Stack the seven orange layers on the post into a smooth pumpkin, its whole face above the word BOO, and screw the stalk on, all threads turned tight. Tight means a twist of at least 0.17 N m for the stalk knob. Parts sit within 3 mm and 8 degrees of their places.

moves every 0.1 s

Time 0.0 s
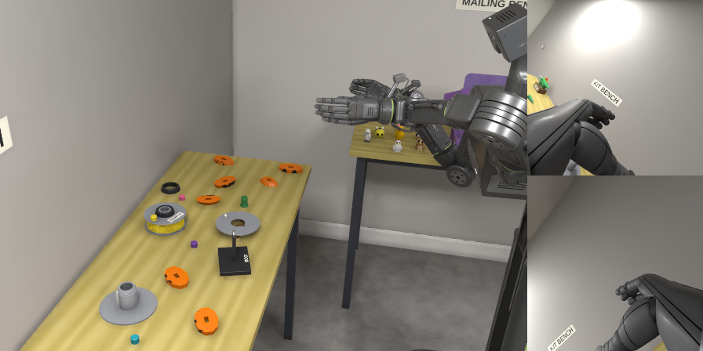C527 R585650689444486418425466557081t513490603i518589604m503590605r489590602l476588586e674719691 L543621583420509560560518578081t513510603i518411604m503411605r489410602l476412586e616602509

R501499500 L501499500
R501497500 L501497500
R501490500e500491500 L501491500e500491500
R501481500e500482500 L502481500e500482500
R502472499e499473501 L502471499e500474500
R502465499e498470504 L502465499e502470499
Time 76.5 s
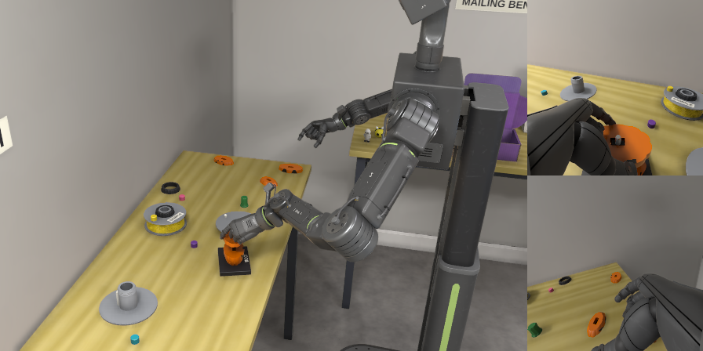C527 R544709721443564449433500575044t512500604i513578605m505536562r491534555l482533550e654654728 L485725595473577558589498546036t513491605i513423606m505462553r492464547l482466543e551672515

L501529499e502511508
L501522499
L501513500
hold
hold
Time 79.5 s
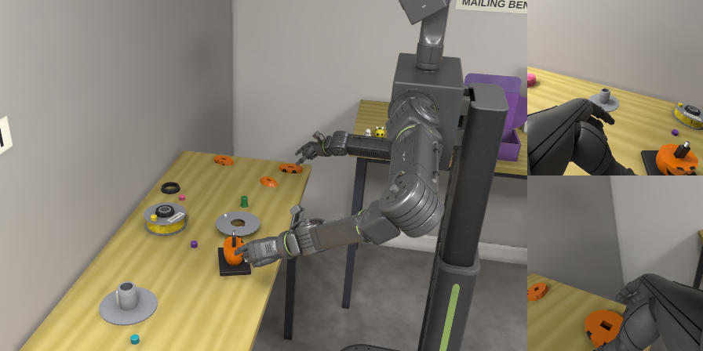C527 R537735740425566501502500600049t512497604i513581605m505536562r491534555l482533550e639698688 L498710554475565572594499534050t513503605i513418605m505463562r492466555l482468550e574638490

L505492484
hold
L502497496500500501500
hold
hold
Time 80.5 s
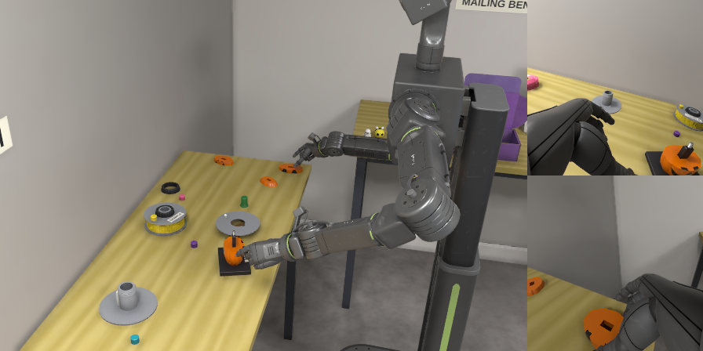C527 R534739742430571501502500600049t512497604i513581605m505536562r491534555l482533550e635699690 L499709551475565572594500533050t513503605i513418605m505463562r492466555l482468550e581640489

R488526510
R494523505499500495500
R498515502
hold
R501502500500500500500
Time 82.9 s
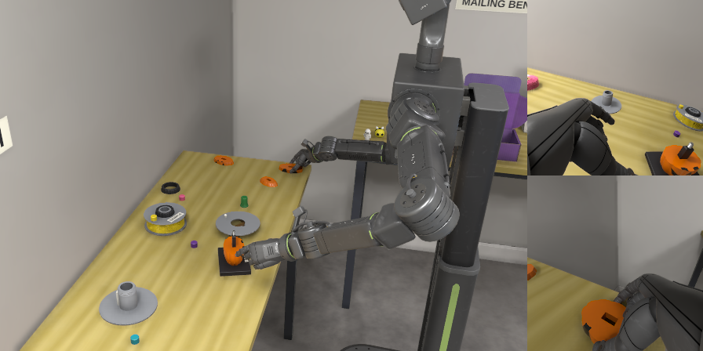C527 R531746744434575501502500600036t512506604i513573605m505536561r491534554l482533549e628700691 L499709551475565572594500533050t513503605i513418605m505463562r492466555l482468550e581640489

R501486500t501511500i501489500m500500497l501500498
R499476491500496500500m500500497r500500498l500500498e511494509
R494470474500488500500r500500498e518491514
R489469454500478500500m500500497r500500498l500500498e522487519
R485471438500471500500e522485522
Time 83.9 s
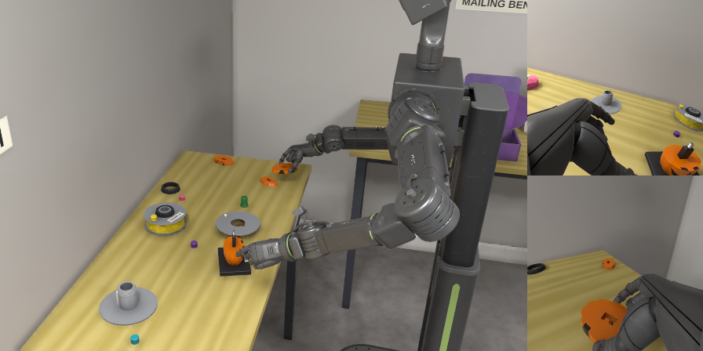C527 R523728709443575467450500587036t513506605i513572606m505537553r492535549l482534544e636691705 L499709551475565572594500533050t513503605i513418605m505463562r492466555l482468550e581640489

R480477421499462500500t501511499m500501499r500501498l500501499e475483535
R480477421499462500500e466485532
R480477421499462500500e458487528
R481477422499463500500e452489523
R481478425499464500500
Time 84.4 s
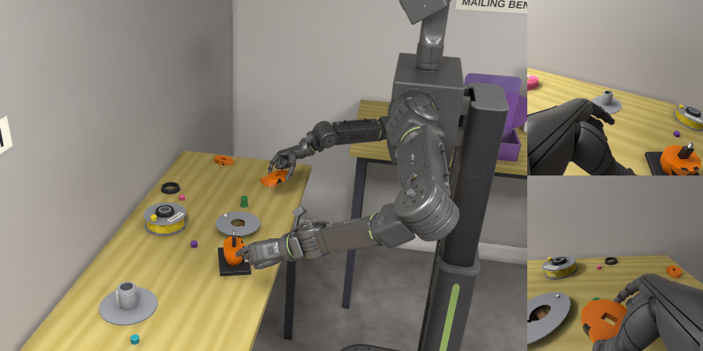C527 R516720677466575444415500553036t513507604i513572606m505538553r492536547l482535543e623687715 L499709551475565572594500533050t513503605i513418605m505463562r492466555l482468550e581640489

R483481434499468500500
R487484447499474500500
R491488463500482501500
hold
hold
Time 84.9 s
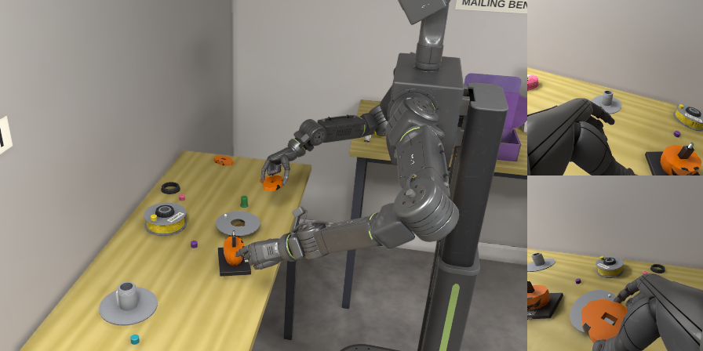C527 R512714656485575436403500523036t513507604i513572606m505538553r492536547l482535543e608685717 L499709551475565572594500533050t513503605i513418605m505463562r492466555l482468550e581640489

hold
R501499500499499500500 L501499501
hold
hold
hold
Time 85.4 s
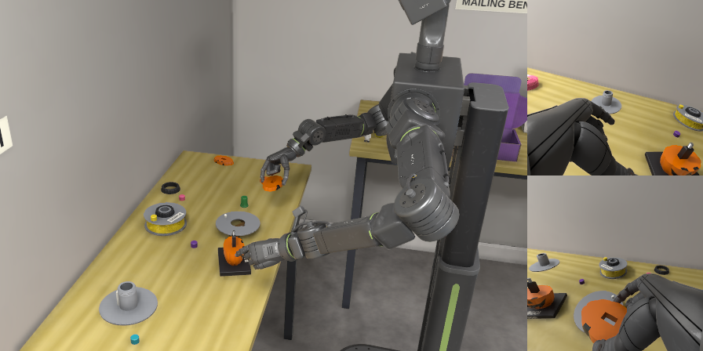C527 R512714656486575435402500521036t513507604i513572606m505538553r492536547l482535543e607685717 L499709551475565572594500533050t513503605i513418605m505463562r492466555l482468550e581640489

hold
B501500503
B503499513
B507499527
B511498542
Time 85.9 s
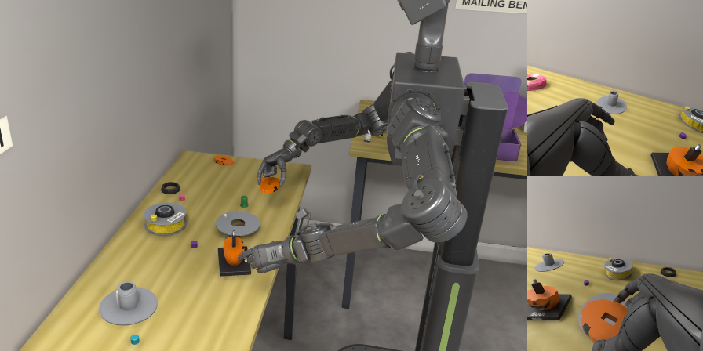C527 R509714651489575434401500516036t513507604i513572606m505538553r492536547l482535543e602685717 L501709546471565571592500538050t513503605i513418605m505463562r492466555l482468550e584640489

B515498554
B518498564
B520498571
B520497576
B521497578
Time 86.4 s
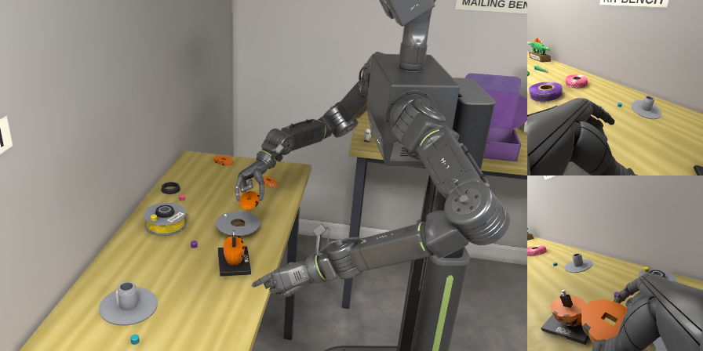C527 R493714626506575434400500492036t513507604i513572606m505538553r492536547l482535543e570685713 L511709522455565562581500559050t513503605i513418605m505463562r492466555l482468550e605640487

B521498577
B520498572
B517498565
B514498555
B511498542
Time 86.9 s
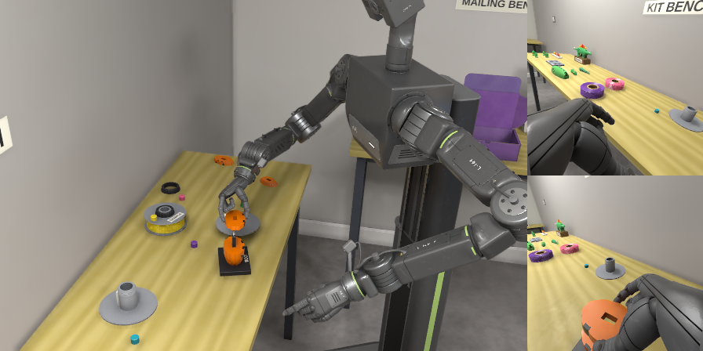C527 R484714599521575437405500469036t513507604i513572606m505538553r492536547l482535543e537685701 L526709502442565549565500576050t513503605i513418605m505463562r492466555l482468550e627640490

B508499528
B504499514
hold
hold
hold
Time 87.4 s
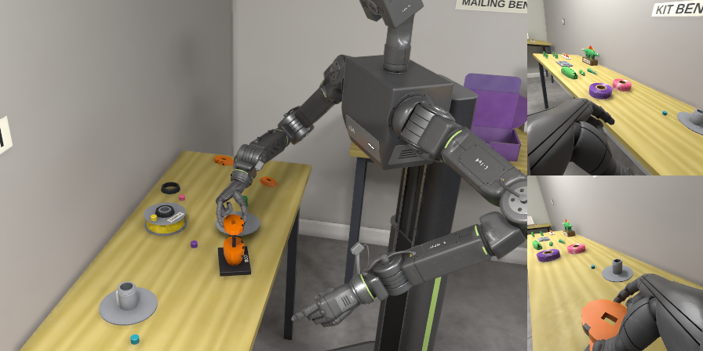C527 R484714595523575438406500465036t513507604i513572606m505538553r492536547l482535543e531685697 L529709499440565547562500579050t513503605i513418605m505463562r492466555l482468550e631640491

hold
hold
R501505501500501501500
R502509503500502501500
R502509503
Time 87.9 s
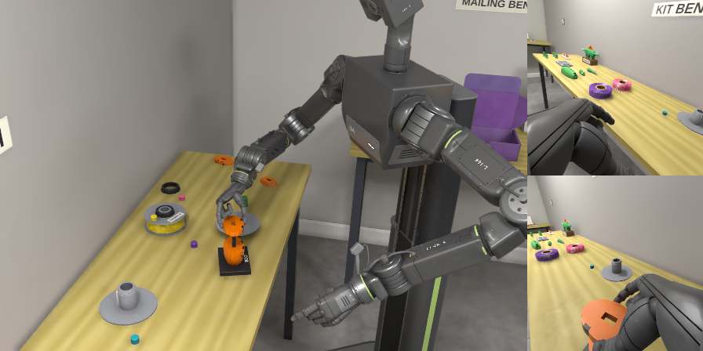C527 R484716595522575438406500466036t513507604i513572606m505538553r492536547l482535543e532685697 L529709499440565547562500579050t513503605i513418605m505463562r492466555l482468550e631640491

hold
hold
hold
hold
R501504501
R501509501
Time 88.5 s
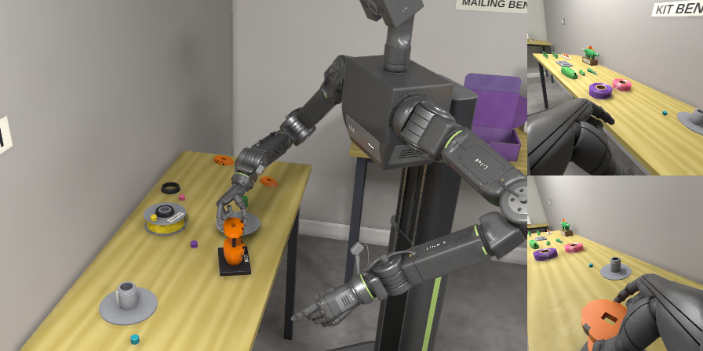C527 R484717595522575437406500467036t513507604i513572606m505538553r492536547l482535543e533686697 L529709499440565547562500579050t513503605i513418605m505463562r492466555l482468550e631640491

R501513501
R501515501
R501515501
R501516501
R501520501
